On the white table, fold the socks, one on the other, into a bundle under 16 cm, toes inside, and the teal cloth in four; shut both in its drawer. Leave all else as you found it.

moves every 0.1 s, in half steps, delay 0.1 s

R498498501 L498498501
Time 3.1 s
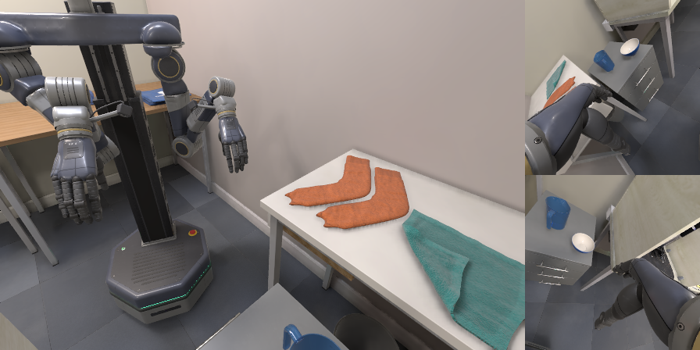C532 R408584359500600500533500406096t515488623i521606624m504606625r487607622l472604602e368588427 L472599430500600500467500595096t515512623i521394624m504394625r487393622l472396602e424606478

R498494501 L498494501e500494500
R496480501e500482500 L496480501e500482500
R497464503e500468500 L497464503e500468500
R497452503e503456497 L499452502e509458502
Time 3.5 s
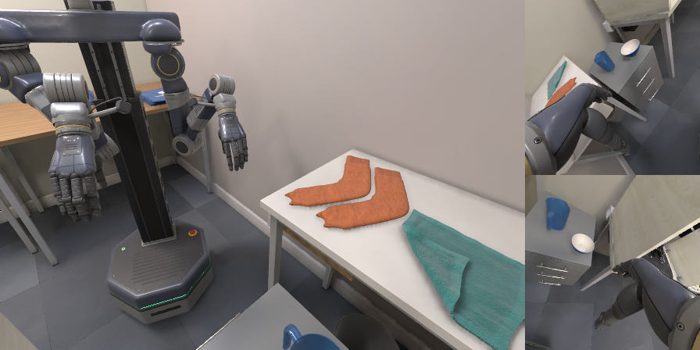C532 R408580359500600500533500406096t515488623i521606624m504606625r487607622l472604602e369584427 L472594430500600500467500594096t515512623i521394624m504394625r487393622l472396602e425602479

R498446501e505452496 L498446501e516456506
R498450501e503454497 L498450501e512458505
R498460501e500460500 L498458501e500460500
R498464501e499462502 L496462501e493460498
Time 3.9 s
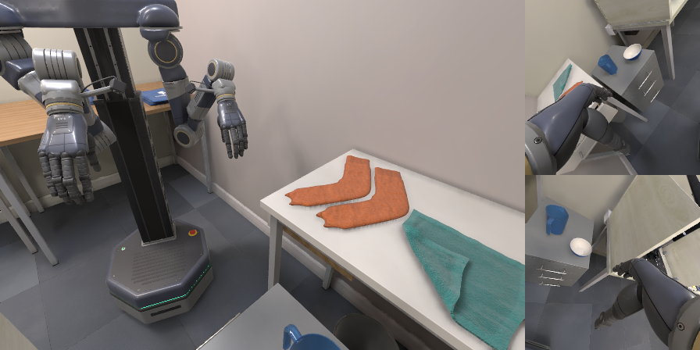C532 R408569359500600500533500406096t515488623i521606624m504606625r487607622l472604602e369574427 L472583430500600500467500595096t515512623i521394624m504394625r487393622l472396602e427593479

R497472503e493466504 L496472501e479462493
R497486503e493482504 L498486501e482478495
Le496494499
R498500501
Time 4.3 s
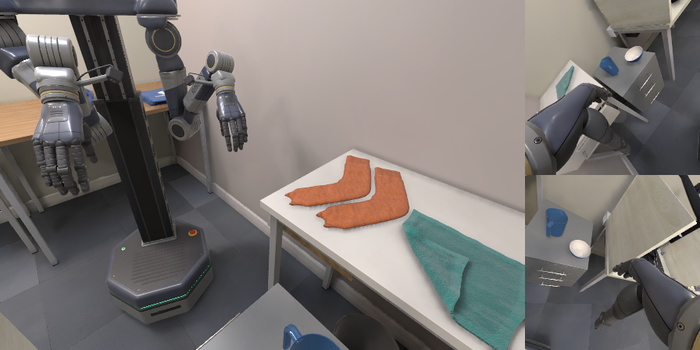C532 R408566359500600500533500406096t515488623i521606624m504606625r487607622l472604602e368570427 L472580430500600500467500595096t515512623i521394624m504394625r487393622l472396602e424587478

L499498502
hold
hold
L496498499
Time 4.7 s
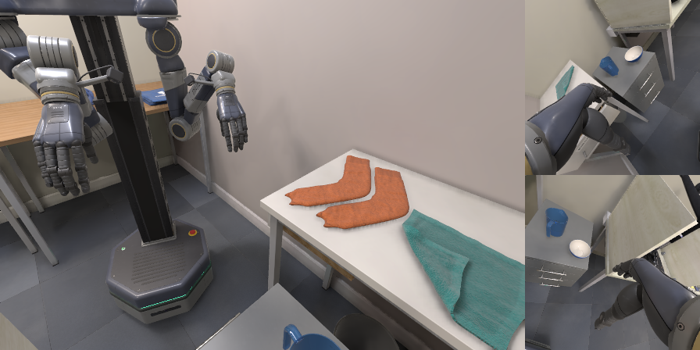C532 R409566359500600500533500406096t515488623i521606624m504606625r487607622l472604602e368570427 L472580430500600500467500595096t515512623i521394624m504394625r487393622l472396602e424587478

L495498495
L492498492498500501500
L489498489
L485500483498498501500
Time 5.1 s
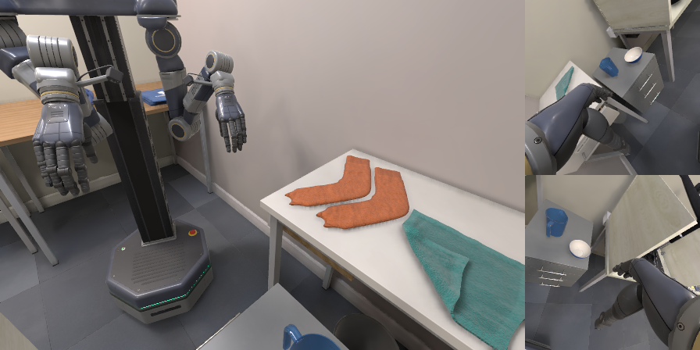C532 R409566359500600500533500406096t515488623i521606624m504606625r487607622l472604602e368570427 L470580428499600499467500595096t515512623i521394624m504394625r487393622l472396602e424588478

L482500478496498501500
L477500475497500503500
L472500474
L470500473497498503500
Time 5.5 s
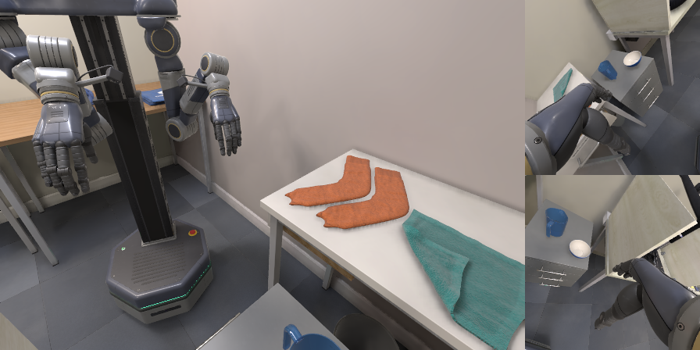C532 R408566359500600500533500406096t515488623i521606624m504606625r487607622l472604602e368570427 L467580423498600498467501594096t515512623i521394624m504394625r487393622l472396602e422588478

L465502472
L462504475499498504500
L460504476499498504500
L459506478499500502500e477498506
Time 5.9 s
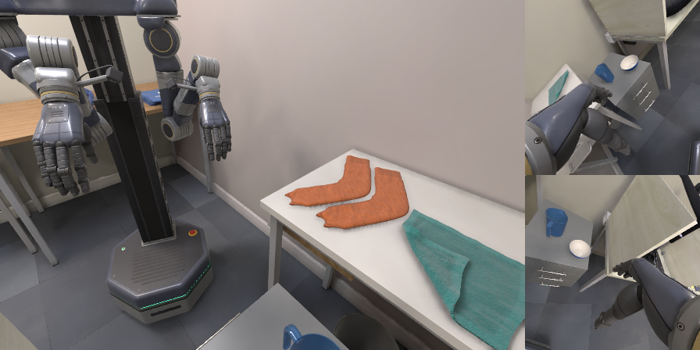C532 R408566359500600500533500406096t515488623i521606624m504606625r487607622l472604602e368570427 L458581416495600496465501594096t515512623i521394624m504394625r487393622l472396602e416588477

L455506481499500502500e477498515
L448510483501500504500e477496523
L444512486e478496527
L452508490502500501500e483496528
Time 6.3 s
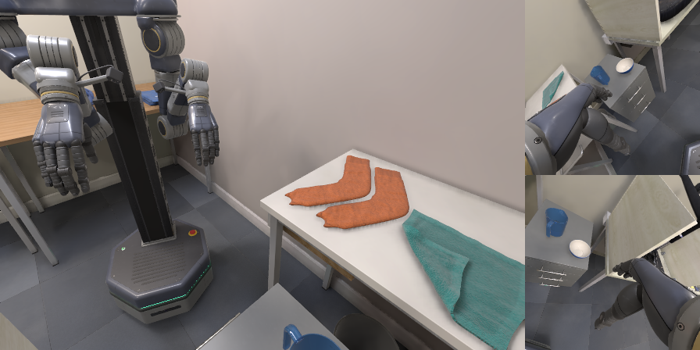C532 R408566359500600500533500406096t515488623i521606624m504606625r487607622l472604602e368570427 L449583413493600497465500594096t515512623i521394624m504394625r487393622l472396602e411587481

L459508495e489494528
L462508498502500499500e491494529
L463508502501502498500e498496530
L468506503501502498500e502494531
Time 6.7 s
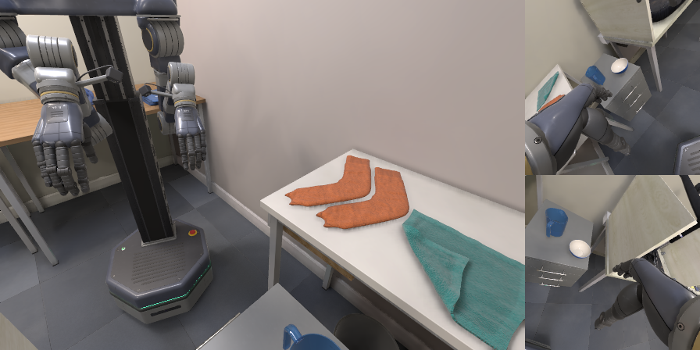C532 R408566359500600500533500406096t515488623i521606624m504606625r487607622l472604602e368570427 L441585412493600498465499594096t515512623i521394624m504394625r487393622l472396602e409586487

L472506503503502497500e505494528
L476504504503502495500e507494527
L479504506501502496500e507496527
L481504507501502496500e508496523
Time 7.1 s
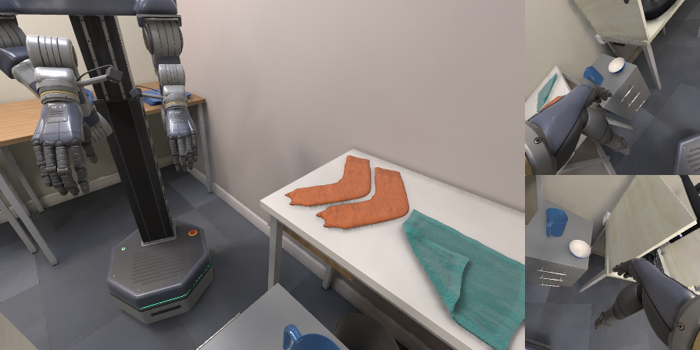C532 R408566359500600500533500406096t515488623i521606624m504606625r487607622l472604602e368570427 L436587413496600500466499594096t515512623i521394624m504394625r487393622l472396602e410585492

L485502506e509496518
L489500505499502496500e511496516
L491500505499502496500e509498512
Le508498508
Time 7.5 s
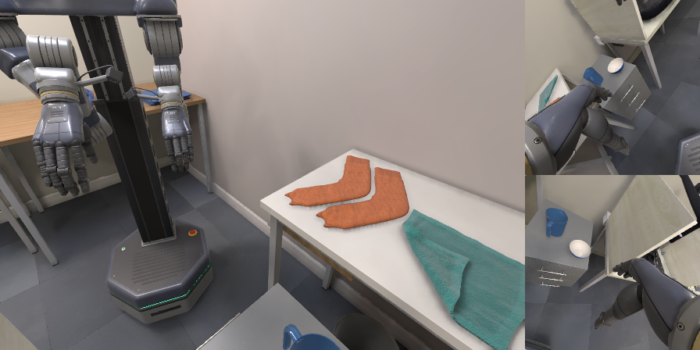C532 R408566359500600500533500406096t515488623i521606624m504606625r487607622l472604602e368570427 L434587414499600500467500594096t515512623i521394624m504394625r487393622l472396602e412584498

L494500502499500498500
hold
hold
hold
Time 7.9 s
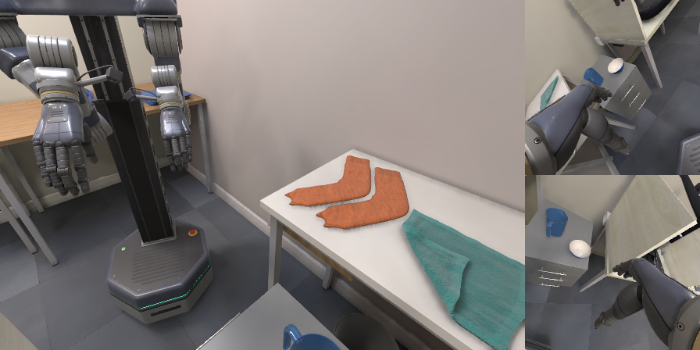C532 R408566359500600500533500406096t515488623i521606624m504606625r487607622l472604602e368570427 L433587414500600500467500594096t515512623i521394624m504394625r487393622l472396602e413583499

hold
hold
L497498503
hold
hold
L498498501
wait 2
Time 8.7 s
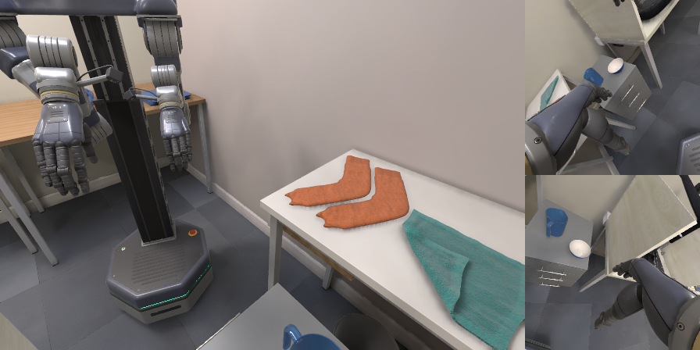C532 R408566359500600500533500406096t515488623i521606624m504606625r487607622l472604602e368570427 L433587414500600500467500594096t515512623i521394624m504394625r487393622l472396602e413583499

R494500500
R484504496498502501500
R471508491494504502500e475518492
R457512487490504503500e461526488
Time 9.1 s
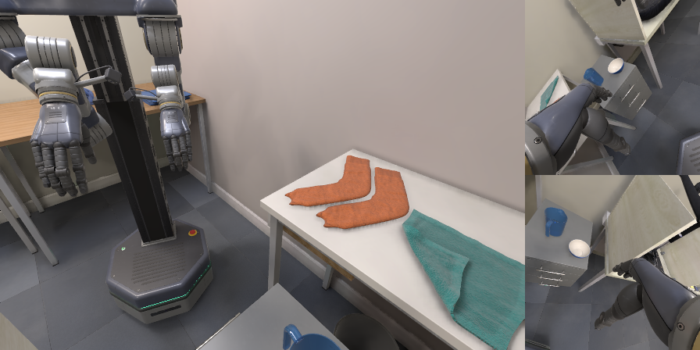C532 R407566358500600500532500405096t515488623i521606624m504606625r487607622l472604602e368570427 L433587414500600500467500594096t515512623i521394624m504394625r487393622l472396602e413583499

R444518486491504505500e451532488
R435522489491504505500e440534491
R428526495489504505500e429538497
R424530502489502507500e421538505
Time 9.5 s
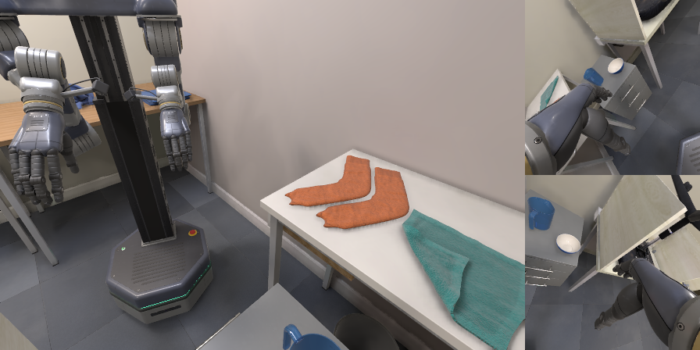C532 R394571355496600491529493405096t515488623i521606624m504606625r487607622l472604602e352579425 L433587414500600500467500594096t515512623i521394624m504394625r487393622l472396602e413583499

R421534513493502506500e416534512
R421534523495500505500e413530522
R425536535497498505500e412526534
R430534546501498504500e416518543
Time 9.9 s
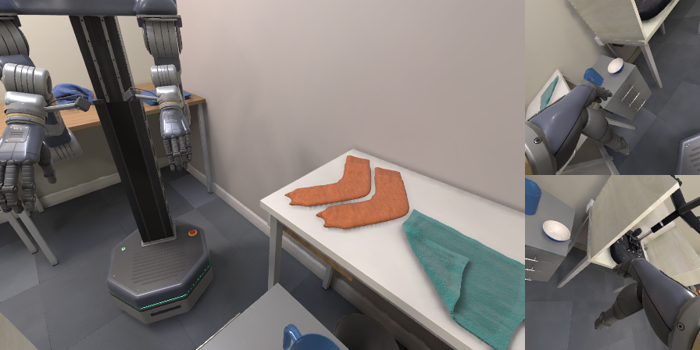C532 R376578358491599486529489405096t515488623i521606624m504606625r487607622l472604602e333587430 L433587414500600500467500594096t515512623i521394624m504394625r487393622l472396602e413583499

R439530556506498500500e423510552
R446526562508496498500e431504558
R456522566510496497500
R466516565511496495500
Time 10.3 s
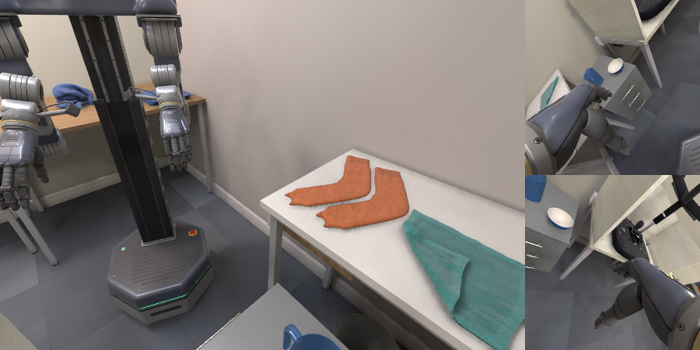C532 R363585371492599490531493405096t515488623i521606624m504606625r487607622l472604602e317588443 L433587414500600500467500594096t515512623i521394624m504394625r487393622l472396602e413583498

R473510561511498493500
R480506555511500493500e473488555
R487502545509498494500e486488547
R490500534507500494500e490492534
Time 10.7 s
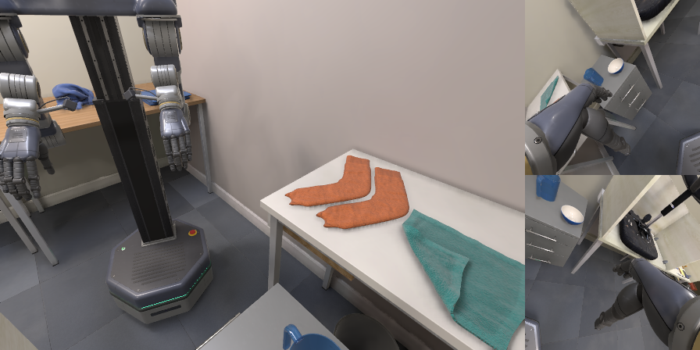C532 R358587384497600497532498405096t515488623i521606624m504606625r487607622l472604602e310585456 L433587414500600500467500594096t515512623i521394624m504394625r487393622l472396602e413583499

R494500524505500496500e493494519
hold
hold
hold
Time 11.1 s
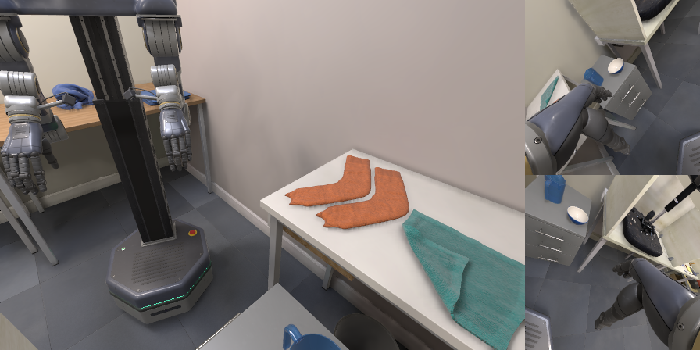C532 R357587388500600500533500406096t515488623i521606624m504606625r487607622l472604602e309584458 L433587414500600500467500594096t515512623i521394624m504394625r487393622l472396602e413583499

B501502501
B504507504
B508515509
R504498501500500500500 B513523513
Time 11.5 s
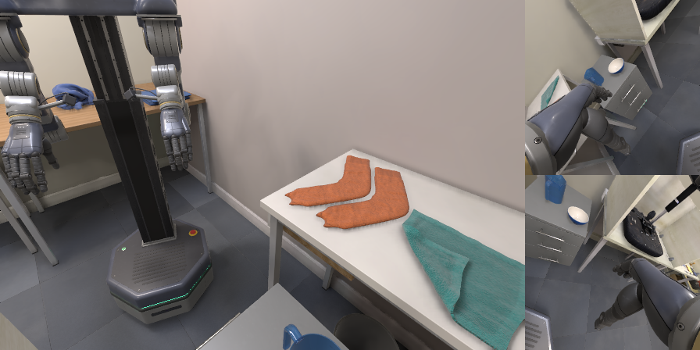C532 R360587387500600500534500406096t515488623i521606624m504606625r487607622l472604602e313584457 L435587414500600500466500594096t515512623i521394624m504394625r487393622l472396602e416583499

B517530517
R508500500 B521537521
B524543525
L502500502 B526548528
